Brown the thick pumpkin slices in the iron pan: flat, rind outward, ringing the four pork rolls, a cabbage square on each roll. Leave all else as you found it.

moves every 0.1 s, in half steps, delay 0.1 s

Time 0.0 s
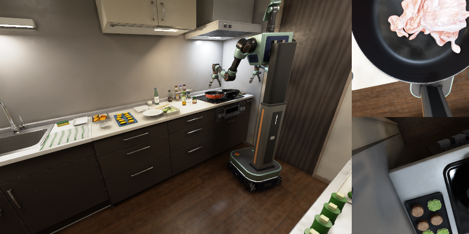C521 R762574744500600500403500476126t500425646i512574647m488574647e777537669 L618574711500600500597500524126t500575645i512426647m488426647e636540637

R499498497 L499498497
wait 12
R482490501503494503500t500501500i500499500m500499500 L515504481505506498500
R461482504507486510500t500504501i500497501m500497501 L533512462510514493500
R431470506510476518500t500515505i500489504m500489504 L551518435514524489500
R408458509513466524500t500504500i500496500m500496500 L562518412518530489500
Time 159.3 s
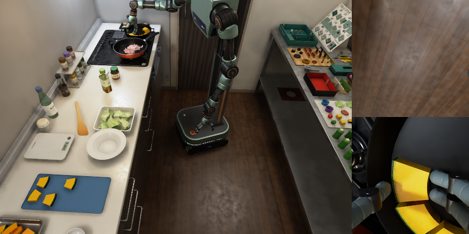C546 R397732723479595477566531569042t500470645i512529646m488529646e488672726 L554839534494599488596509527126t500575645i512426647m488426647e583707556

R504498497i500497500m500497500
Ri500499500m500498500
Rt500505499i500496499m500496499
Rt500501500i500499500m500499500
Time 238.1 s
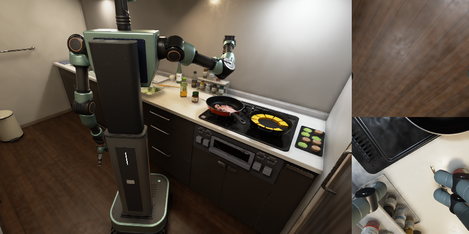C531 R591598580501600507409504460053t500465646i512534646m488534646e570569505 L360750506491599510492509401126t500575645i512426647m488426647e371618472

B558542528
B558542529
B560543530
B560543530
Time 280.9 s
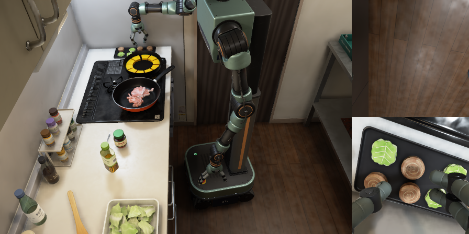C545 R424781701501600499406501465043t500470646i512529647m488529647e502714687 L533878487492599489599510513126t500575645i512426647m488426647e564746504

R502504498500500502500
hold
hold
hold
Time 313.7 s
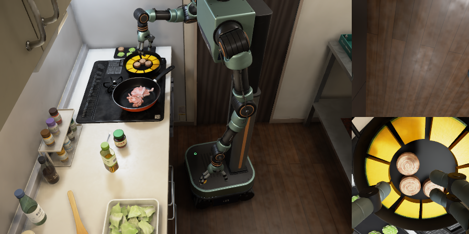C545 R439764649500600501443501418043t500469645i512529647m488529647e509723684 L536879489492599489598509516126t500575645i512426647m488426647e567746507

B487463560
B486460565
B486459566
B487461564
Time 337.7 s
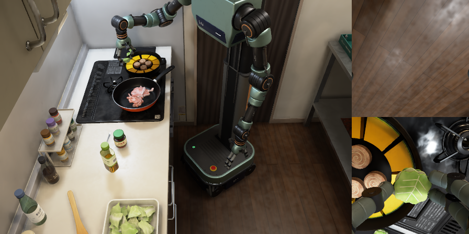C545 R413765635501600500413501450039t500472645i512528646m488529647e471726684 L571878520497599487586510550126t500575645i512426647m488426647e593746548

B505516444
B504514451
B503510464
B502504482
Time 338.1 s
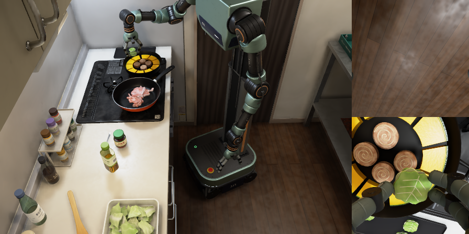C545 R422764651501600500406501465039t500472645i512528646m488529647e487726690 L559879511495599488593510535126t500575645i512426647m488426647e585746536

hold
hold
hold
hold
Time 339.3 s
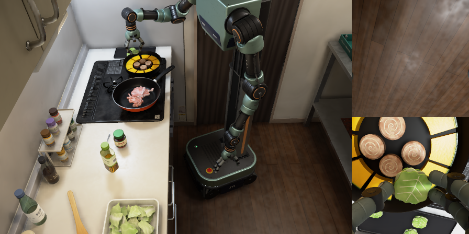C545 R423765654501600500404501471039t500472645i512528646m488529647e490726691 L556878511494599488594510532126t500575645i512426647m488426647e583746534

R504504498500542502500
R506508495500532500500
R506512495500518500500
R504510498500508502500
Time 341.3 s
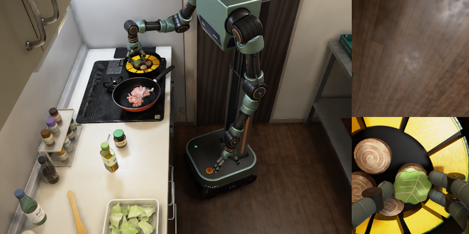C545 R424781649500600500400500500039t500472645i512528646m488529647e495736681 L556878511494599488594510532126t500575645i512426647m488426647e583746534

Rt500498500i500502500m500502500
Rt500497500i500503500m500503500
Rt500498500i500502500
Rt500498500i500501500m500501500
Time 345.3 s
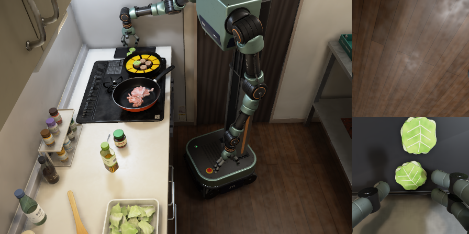C545 R407791713500600509400500498047t500468646i512531647m488531647e484716698 L556878511494599488594510532126t500575645i512426647m488426647e583746534

R502530502
R504518500
R504508498500500500500
hold
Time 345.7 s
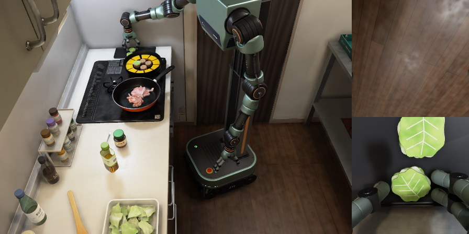C545 R407799714500599510400500498047t500468646i512531647m488531647e482719694 L556878511494599488594509532126t500575645i512426647m488426647e583746534

R502500500
hold
hold
hold
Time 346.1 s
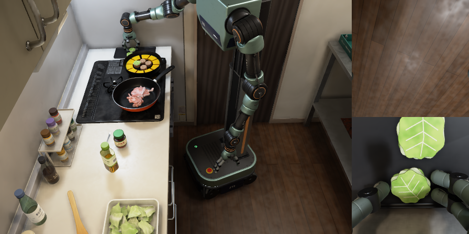C545 R407799714500600510400500498046t500468646i512531646m488531647e481719694 L556878511494599488594510532126t500575645i512426647m488426647e583746534

Ri500501501
hold
Rt500505500i500496501m500495500
R504500500i500495500
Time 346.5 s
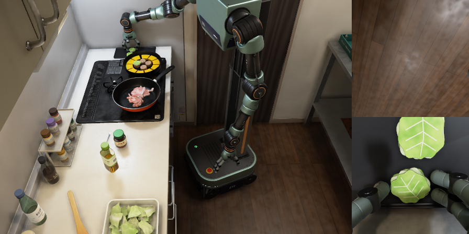C545 R407799714500600510400500498046t500468646i512530646m488531647e481719694 L556878511494599488594510532126t500575645i512426647m488426647e583746534

R504502502t500505500i500495500m500495500
Rt500500499i500494500m500499500
hold
Ri500495500
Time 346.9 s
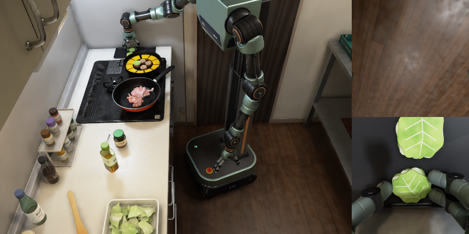C545 R406799714500600510400500498040t500471646i512527647m488529647e481719694 L556878511494599488594510532126t500575645i512426647m488426647e583746534

Rt500500501i500495500
Rt500499501i500495500
Rt500503500i500498499m500497499
Rt500504499m500496499
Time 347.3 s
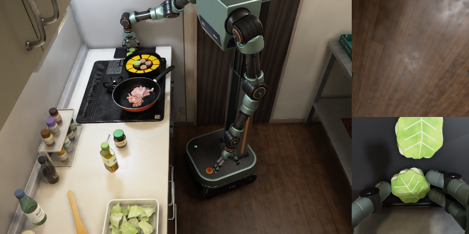C545 R406799714500600510400500498040t500469646i512525647m488528647e481719694 L556878511494599488594510532126t500575645i512426647m488426647e583746534

R506502499t500505499i500498499m500496499
Rt500504499
hold
Ri500497500
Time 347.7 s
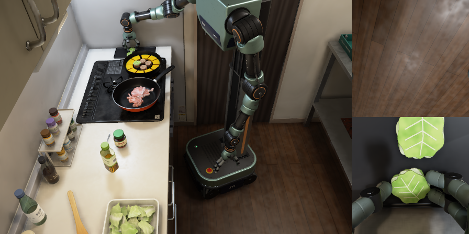C545 R406799714500600510400500498038t500471645i512525646m488527647e482719694 L556878511494599488594510532126t500575645i512426647m488426647e583746534

hold
hold
hold
hold
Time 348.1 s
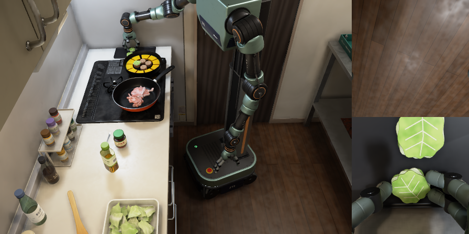C545 R407799714500600510400500498038t500471645i512525646m488527647e482719694 L556878511494599488594510532126t500575645i512426647m488426647e583746534

hold
hold
hold
hold
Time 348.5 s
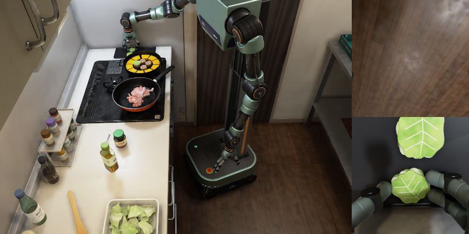C545 R406799714500600510400500498038t500471645i512525646m488527647e482719694 L556878511494599488594510532126t500575645i512426647m488426647e583746534

hold
hold
hold
hold
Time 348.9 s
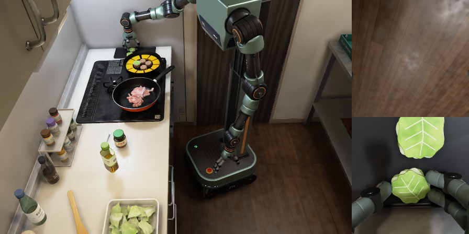C545 R406799714500600510400500498038t500471645i512525646m488527647e482719694 L556878511494599488594510532126t500575645i512426647m488426647e583746534

hold
hold
hold
hold
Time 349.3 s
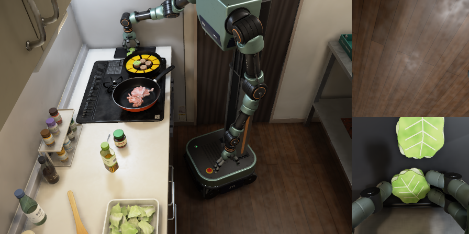C545 R406799714500600510400500498038t500471645i512525646m488527647e482719694 L556878511494599488594510532126t500575645i512426647m488426647e583746534

hold
hold
hold
R504494500
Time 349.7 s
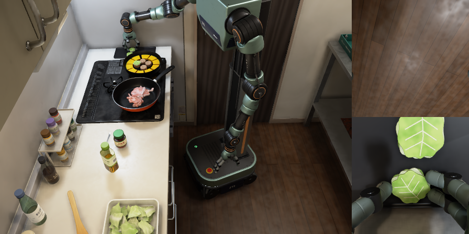C545 R407799714500600510400500498038t500471645i512525646m488527647e482719694 L556878511494599488594510532126t500575645i512426647m488426647e583746534

R504486500
R504470500
R502452498500502500500
R501428488508518499500
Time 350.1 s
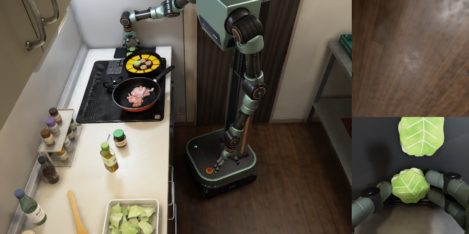C545 R407796714500599510400500498038t500471645i512524647m488527647e483718696 L556878511494599488594509532126t500575645i512426647m488426647e583746534

R499406474514538500500
R503400451516552502500
R509408433515558504500
R517428414509560509500
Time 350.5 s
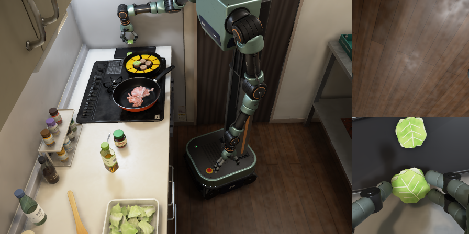C545 R407778709503598518403499523038t500471645i512524647m488527647e484714700 L556878511494599487594510532126t500575645i512426647m488426647e583746534

R525448399501562512500
R534468388495564511500
R542482381489564511500
R549494380485562510500
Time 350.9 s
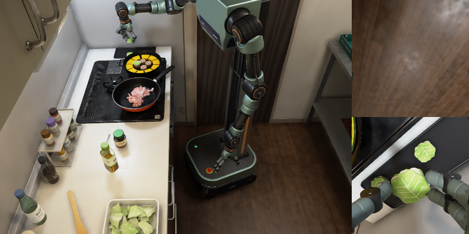C545 R412767687504598519424491564038t500471645i512524647m488527647e485717698 L556878511494599488594510532126t500575645i512426647m488426647e583746534

R560502385483562506500
R571506396482564502500
R579506409484564500500
R589506430490562497500
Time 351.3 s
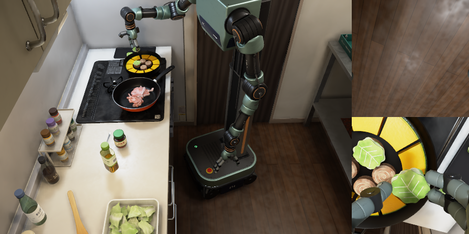C545 R424767662505600505462497592038t500471645i512524647m488527647e491723695 L556878511494599488594509532126t500575645i512426647m488426647e583746534

R593504450495558494500
R577502472499544492500
R553500488499528494500
R528498497500514496500
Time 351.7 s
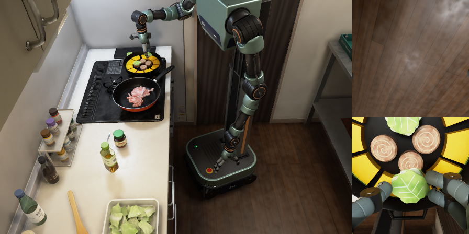C545 R443768650508600499502501600038t500471645i512524647m488527647e499725699 L556878511494599488594510532126t500575645i512426647m488426647e583746534

hold
hold
hold
hold
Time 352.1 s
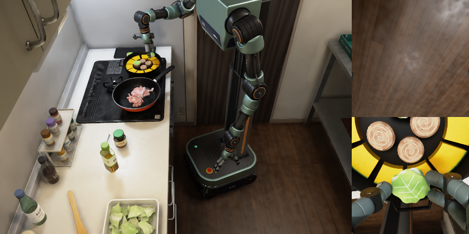C545 R446768650510599498508501600038t500471645i512524647m488527647e501723701 L556878511494599488594510532126t500575645i512426647m488426647e583746534

hold
hold
hold
R494508499
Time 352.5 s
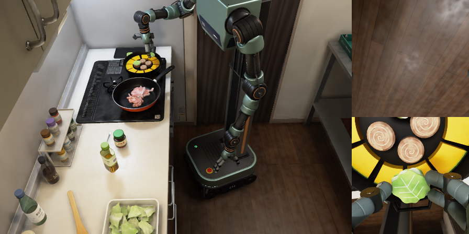C545 R446768650510599498508501600038t500471645i512524647m488527647e501723701 L556878511494599488594510532126t500575645i512426647m488426647e583746534

R488518499502502502500
R486522500
R484524500
R484526502
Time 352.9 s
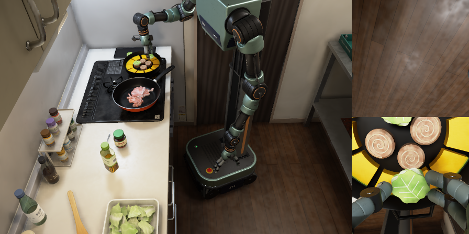C545 R444771650510600499509500600038t500471645i512524647m488527647e501727697 L556878511494599488594510532126t500575645i512426647m488426647e583746534

R486526501
R492530501
R500530500
R504522500
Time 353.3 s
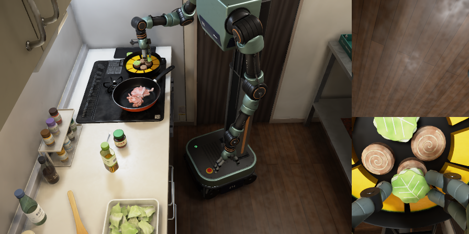C545 R440778650510600499509500600038t500471645i512524647m488527647e502731692 L556878511494599488594510532126t500575645i512426647m488426647e583746534

R502512500t500502500i500499500m500498500
R502504500t500501500m500499500
Rt500499500i500501500m500501500
Rt500498500i500502500m500502500
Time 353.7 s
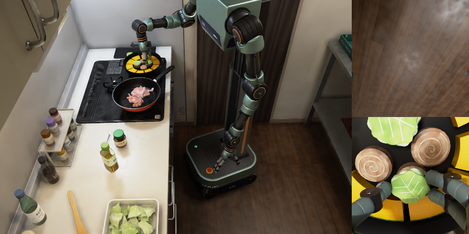C545 R441781650509600499509500600039t500470645i512524647m488528647e503733690 L556878511494599488594510532126t500575645i512426647m488426647e583746534

Rt500497500i500503500m500503500
hold
Rt500499500i500504500
Rt500501500i500504500
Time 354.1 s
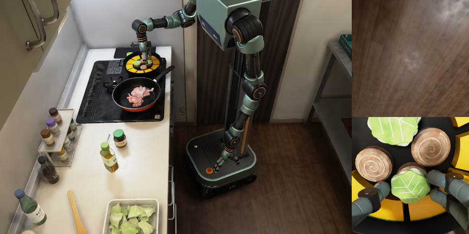C545 R441781650509600499509500600044t500468645i512527647m488530647e503733690 L556878511494599488594510532126t500575645i512426647m488426647e583746534

Rt500501500
hold
hold
hold
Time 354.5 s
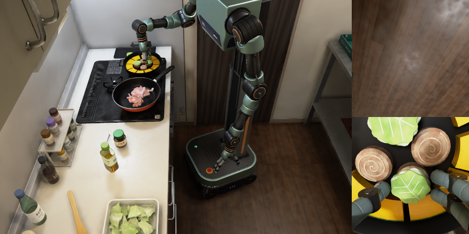C545 R441781650509600499509500600045t500468645i512531647m488531647e503733690 L556878511494599488594510532126t500575645i512426647m488426647e583746534

hold
hold
hold
hold
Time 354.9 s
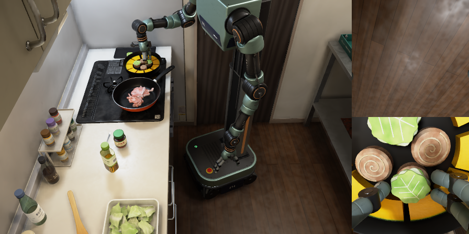C545 R441781650509600499509500600045t500468645i512531647m488531647e503733690 L556878511494599488594510532126t500575645i512426647m488426647e583746534

R502490500500498500500
R502480500
R502464500
R496452504502494500500t500499500
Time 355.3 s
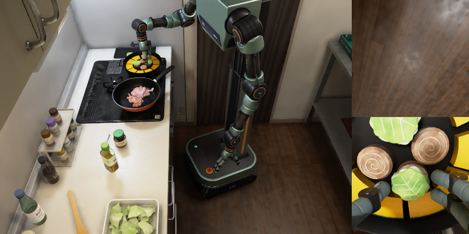C545 R441779650510600499508500600045t500468645i512531647m488531647e503732691 L556878511494599488594510532126t500575645i512426647m488426647e583746534

R472458523502470502500
R446472544502446502500
R429476568506434501500
R419478589508430501500
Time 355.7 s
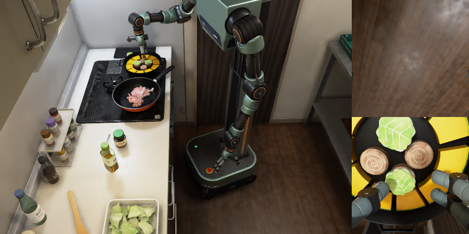C545 R435771655508600502487499599046t500468645i512531647m488531647e496727694 L556878511494599488594510532126t500575645i512426647m488426647e583746534

R422484599508430497500
R429492604508432495500
R439508603502438496500
R446526600496440496500
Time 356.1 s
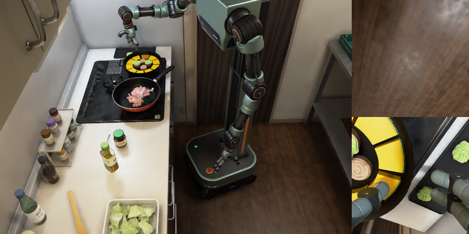C545 R417768677507599512439495579046t500468645i512531647m488531647e487720697 L556878511494599488594510532126t500575645i512426647m488426647e583746534

R455548589488440499500
R464564576484444504500
R476560553485458508500
R485548532487472509500
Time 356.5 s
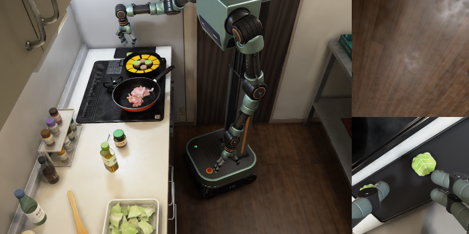C545 R406778696505600506411501546046t500468645i512531647m488531647e483716698 L556878511494599488594510532126t500575645i512426647m488426647e583746534

R495526513493486507500
hold
R504498498
R504498498502500502500
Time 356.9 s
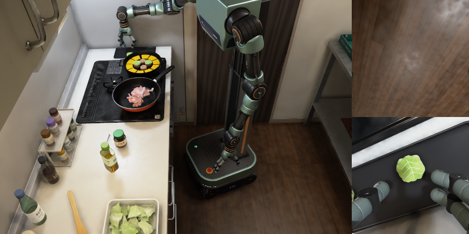C545 R404785701500600500406500534046t500467645i512531647m488531647e483716697 L556878511494599488594510532126t500575645i512426647m488426647e583746534

hold
hold
hold
hold
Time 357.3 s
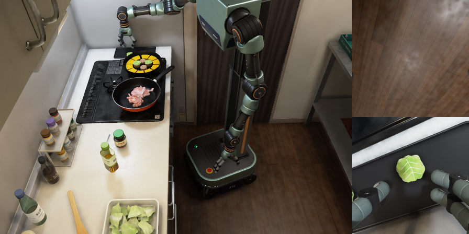C545 R404785701499600501406499534046t500467645i512531647m488531647e483716698 L556878511494599488594510532126t500575645i512426647m488426647e583746534

hold
R502516498
R502534498498500498500
R502544498
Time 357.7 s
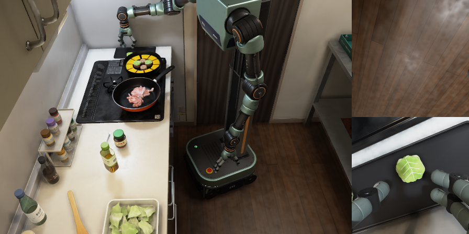C545 R404786701499600501406499534046t500467645i512531647m488531647e483717697 L556878511494599488594510532126t500575645i512426647m488426647e583746534

R500546500
R502540500
R502530498
R504518500
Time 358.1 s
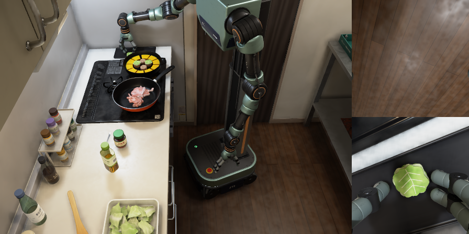C545 R404796700501600499406501534046t500467645i512531647m488531647e480720691 L556878511494599488594509532126t500575645i512426647m488426647e583746534

R504508498
R502502500
hold
Ri500501500m500501500
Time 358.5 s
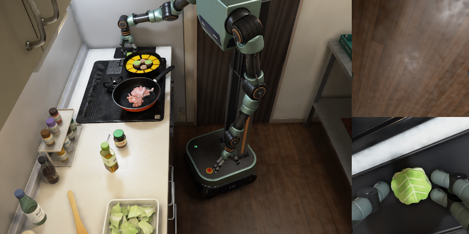C545 R404799700500600500406500534046t500467645i512531647m488530647e480721690 L556878511494599488594510532126t500575645i512426647m488426647e583746534

hold
hold
Rm500502500
hold
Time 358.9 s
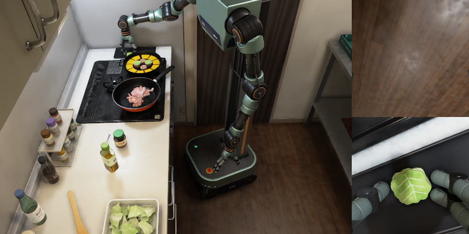C545 R404799700500600500406500534046t500467645i512531646m488530646e480721690 L556878511494599488594510532126t500575645i512426647m488426647e583746534

Rt500505500i500496500m500496500
Ri500495500
R502500500t500505500
Rt500500499i500495500m500501500
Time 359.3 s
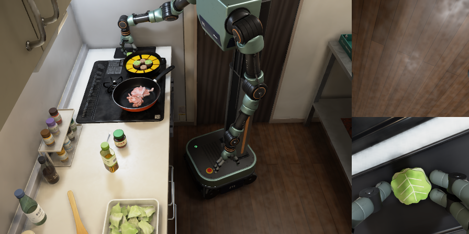C545 R404799700500600500406500534041t500470646i512528646m488529646e480721690 L556878511494599488594510532126t500575645i512426647m488426647e583746534

Rt500499500i500495500m500501500
Rt500502500i500499500m500499500
Rt500505500m500497500
hold
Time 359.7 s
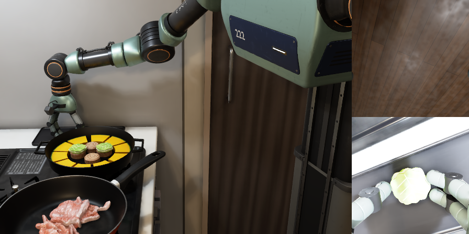C524 R405653561500600500405500532041t500470646i512526647m488529646e482575552 L562732375495599487593510535126t500575645i512426647m488426647e589600399

Ri500499500
Rt500504499i500498500
R502496500
R502490500
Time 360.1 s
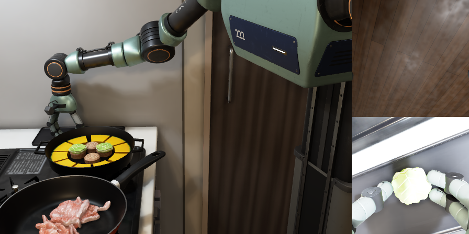C524 R406653561500600500405500532039t500472646i512526647m488529647e482575552 L562732375495599487593510535126t500575645i512426647m488426647e589600399

R502478500
R504464498
R502442498500506502500
R496418500500516502500
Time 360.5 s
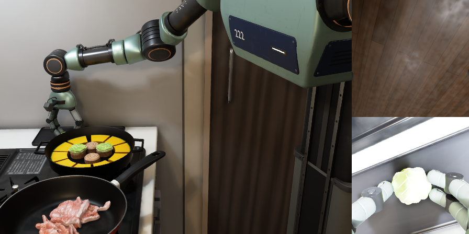C524 R406649561500600500405500532039t500472646i512527647m488529647e483574555 L562732375495599487593509535126t500575645i512426647m488426647e589600399

R497400486498526500500
R503392464498532500500
R513402439500532498500
R521428416502530498500
